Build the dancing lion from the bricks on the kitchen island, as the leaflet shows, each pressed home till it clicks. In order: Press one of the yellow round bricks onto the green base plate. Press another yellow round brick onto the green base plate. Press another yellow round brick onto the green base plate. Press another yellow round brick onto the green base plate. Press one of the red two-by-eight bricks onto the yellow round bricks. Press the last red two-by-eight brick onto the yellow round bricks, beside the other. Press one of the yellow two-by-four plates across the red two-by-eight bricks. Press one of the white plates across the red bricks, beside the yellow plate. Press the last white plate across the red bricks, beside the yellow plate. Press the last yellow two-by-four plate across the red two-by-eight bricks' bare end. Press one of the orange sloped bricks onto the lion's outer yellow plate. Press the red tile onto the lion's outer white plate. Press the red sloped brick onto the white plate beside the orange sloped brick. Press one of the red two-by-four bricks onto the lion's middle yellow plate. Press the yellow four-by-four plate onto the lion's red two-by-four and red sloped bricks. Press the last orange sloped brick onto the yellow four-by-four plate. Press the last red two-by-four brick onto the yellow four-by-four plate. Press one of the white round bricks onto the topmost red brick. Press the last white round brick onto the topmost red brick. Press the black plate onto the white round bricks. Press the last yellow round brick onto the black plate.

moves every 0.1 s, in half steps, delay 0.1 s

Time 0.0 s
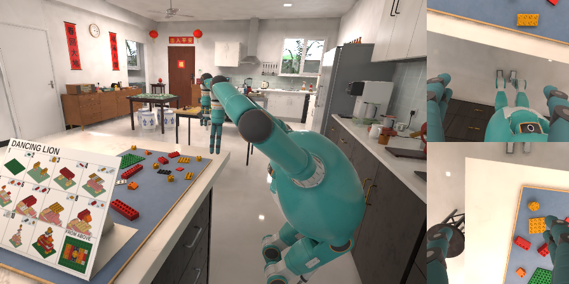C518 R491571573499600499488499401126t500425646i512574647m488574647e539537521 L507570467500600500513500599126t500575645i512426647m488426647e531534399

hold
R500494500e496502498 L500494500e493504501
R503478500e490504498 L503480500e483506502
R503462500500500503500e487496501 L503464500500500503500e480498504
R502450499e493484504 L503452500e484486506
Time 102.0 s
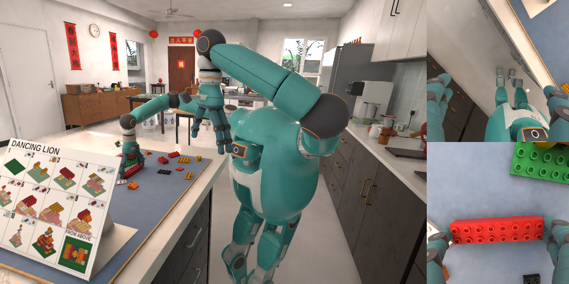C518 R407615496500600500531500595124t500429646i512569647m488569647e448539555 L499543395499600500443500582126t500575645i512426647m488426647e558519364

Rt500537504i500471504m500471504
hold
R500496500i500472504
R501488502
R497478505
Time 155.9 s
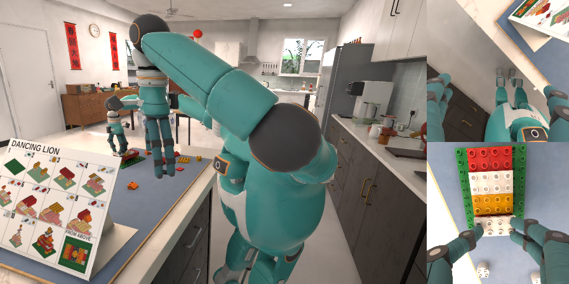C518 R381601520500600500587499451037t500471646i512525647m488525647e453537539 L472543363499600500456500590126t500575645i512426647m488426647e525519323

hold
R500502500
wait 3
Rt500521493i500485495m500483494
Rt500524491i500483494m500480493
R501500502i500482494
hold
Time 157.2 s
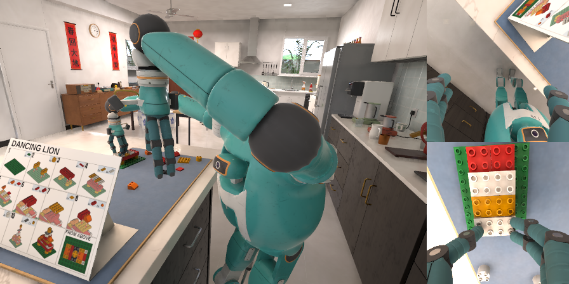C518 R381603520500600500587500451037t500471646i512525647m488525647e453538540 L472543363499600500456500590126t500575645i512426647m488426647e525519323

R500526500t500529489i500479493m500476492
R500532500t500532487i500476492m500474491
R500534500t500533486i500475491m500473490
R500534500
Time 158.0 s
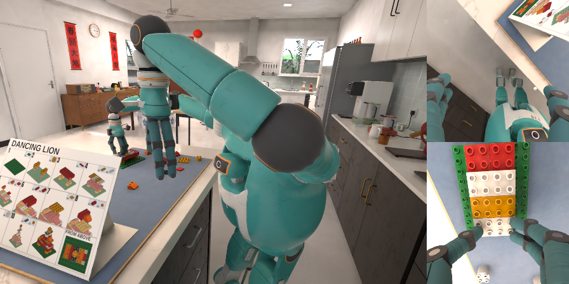C518 R381604520499600499587500451037t500471646i512525646m488524647e453537539 L472543363499600500456500590126t500575645i512426647m488426647e526519323

R500508500
R500506500
hold
hold
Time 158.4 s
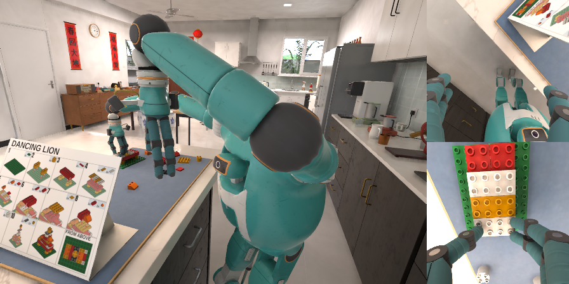C518 R381604520500600500587500451037t500471646i512525647m488525647e453537539 L472543363499600500456500590126t500575645i512426647m488426647e526519323

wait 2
Rt500530488i500478492m500476491
R500504500t500517495i500490497m500489496
Rt500501499i500503500m500503499
R500502500t500495500i500508500m500508500
R500500500t500494500i500509500m500509500
R500496497t500493500i500508500
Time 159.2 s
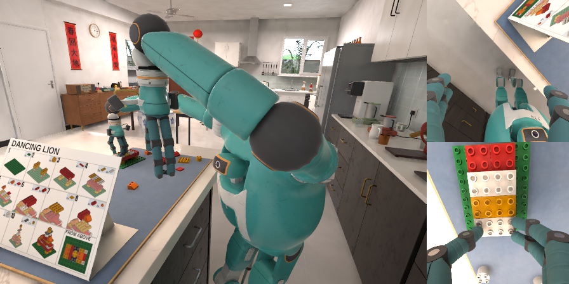C518 R381604520500600500587500451042t500469645i512529646m488529647e453537539 L472543363499600500456500590126t500575645i512426647m488426647e526519324

R501488492500504500500t500497500i500503500m500503500
R501484480500508500500t500498500i500503500m500503500
R503484463500512500500m500502500
R504486444500520500500i500501500
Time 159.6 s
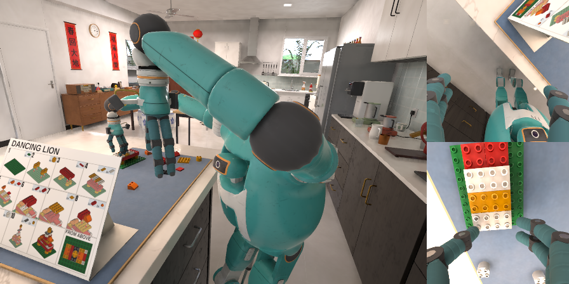C518 R382601517500600499585500447053t500465645i512534646m488534647e453537539 L472543363499600500456500590126t500575645i512426647m488426647e526519324

R507496423501528502500
R508504408501532502500
R509508400500534500500
R509510397500538500500
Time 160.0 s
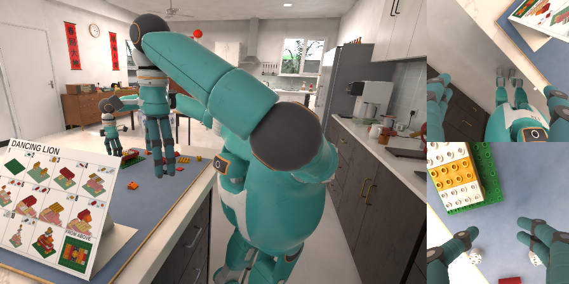C518 R383600500500600500572500431054t500464645i512535646m488535647e450536535 L472543363499600500456500590126t500575645i512426647m488426647e526519324

R509510397500538500500e474496451
R509510400500538500500
R510510399500538503500
R510510399500538503500
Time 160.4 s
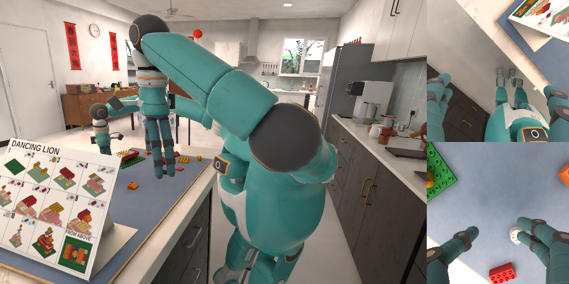C518 R385602477500600500550500413054t500464645i512535646m488535647e444536524 L472543363499600500456500590126t500575645i512426647m488426647e525519323

R509510400500538500500
R509510400500538500500
R509510397498536501500
R510510401498536501500
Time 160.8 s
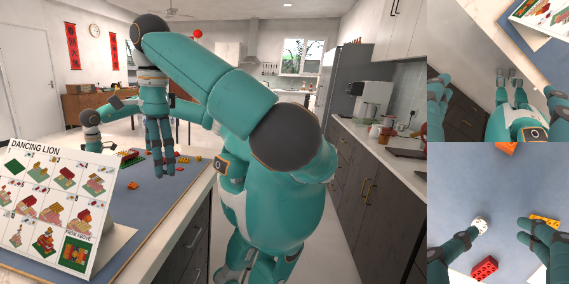C518 R387604455500600500523500403054t500464645i512535646m488535647e438537510 L472543363499600500456500590126t500575645i512426647m488426647e526519323

R508508414500532500500
R507508428500526500500
R505506448498518501500
R502504466498512501500
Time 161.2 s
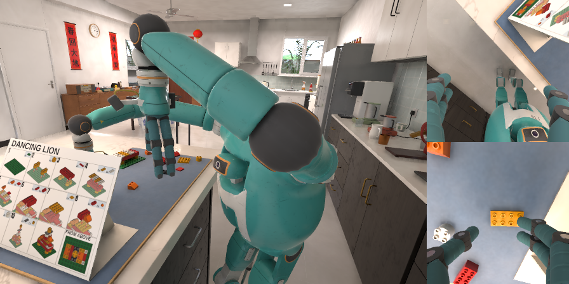C518 R388606437501600500501500400054t500464645i512535646m488535647e435539495 L472543363499600500456500590126t500575645i512426647m488426647e526519323

R500502484
hold
hold
R501506502500500500500
R500514500500502500500
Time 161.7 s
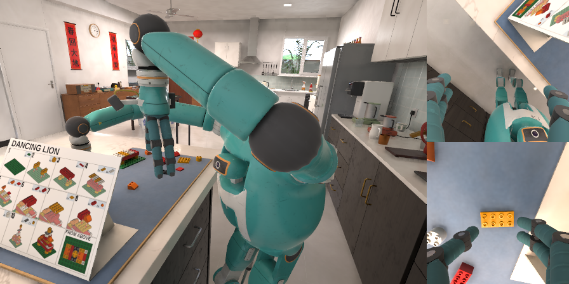C518 R388606434500600500498500400054t500464645i512535646m488535647e435539491 L472543363499600500456500590126t500575645i512426647m488426647e526519323

R498524501
R498532501500502500500
R498532501
R500526500t500504500i500496500m500496500
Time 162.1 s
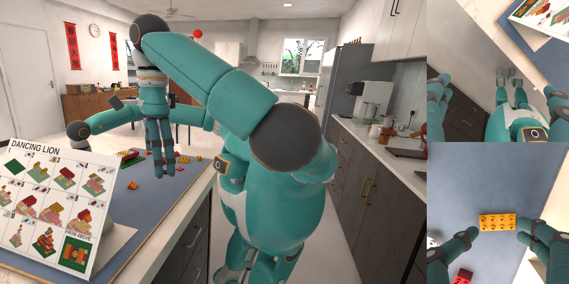C518 R388611434500600500496500400054t500464645i512535646m488535647e435542491 L472543363499600500456500590126t500575645i512426647m488426647e526519323

R500516500t500505500i500495500m500495500
R501510502t500505500m500495500
Rt500505500i500495500m500495500
R500502500t500505500i500495500m500499500
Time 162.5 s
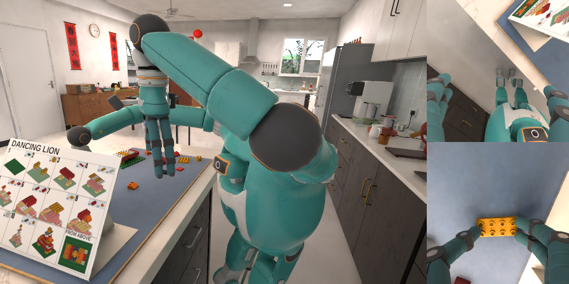C518 R388615434500600500496500400046t500468645i512531646m488531647e435544491 L472543363499600500456500590126t500575645i512426647m488426647e526519323

Rt500505500i500495500
Rt500505500i500499500m500501500
Rt500501500m500499500
Rt500507498i500495499m500494499
Rt500507498i500493499m500493499
Rt500508498
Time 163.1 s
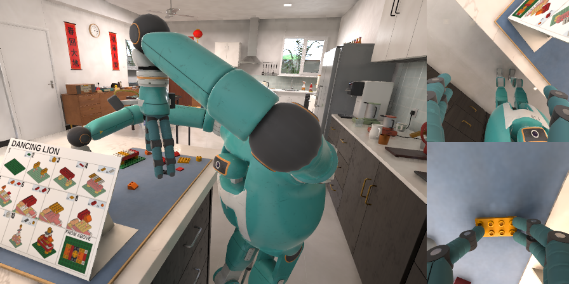C518 R388615434500600500496500400039t500473646i512528647m488529647e435544491 L472543363499600500456500590126t500575645i512426647m488426647e526519323

Rt500509497i500493498m500494498
Rt500510497i500493498m500494498
Rt500511497i500492498m500493499
R500500500t500512497m500493499
hold
R500494500t500514496i500490498m500491498
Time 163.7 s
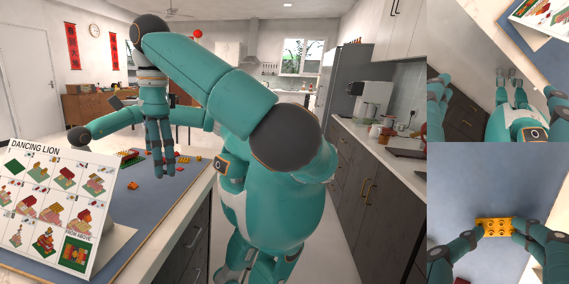C518 R388615434500600500496500400037t500473645i512527646m488527646e435544491 L472543363499600500456500590126t500575645i512426647m488426647e526519323

R498488501
R499480508t500515495i500488497m500490497
R502474517500496500500
R502470536500490500500t500517494i500487496m500488497e506474532
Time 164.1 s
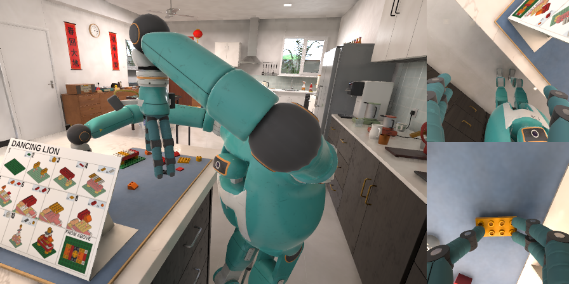C518 R388613435500600500496500400037t500473645i512527647m488527646e435542492 L472543363499600500456500590126t500575645i512426647m488426647e526519323

R502468554500484500500
R502470575500476500500
R503478592502472499500
R504478602502470499500
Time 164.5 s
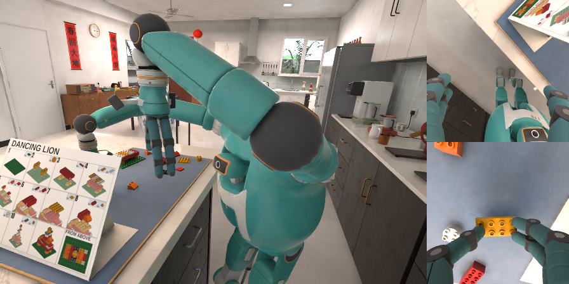C518 R389606446500600500508500400037t500473645i512528647m488527646e437537502 L472543363499600500456500590126t500575645i512426647m488426647e526519324

R504478602500468497500
R503478604500468497500
R504480605502470499500
R505480604502470499500
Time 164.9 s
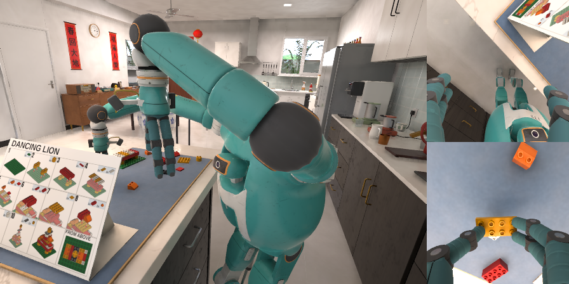C518 R390601468500600500531500405037t500473645i512528647m488527646e442534520 L472543363499600500456500590126t500575645i512426647m488426647e526519323

R504478602499468498500t500512497i500491498m500492498
R504480602499468498500
R504482602502468499500
R503488604502468499500
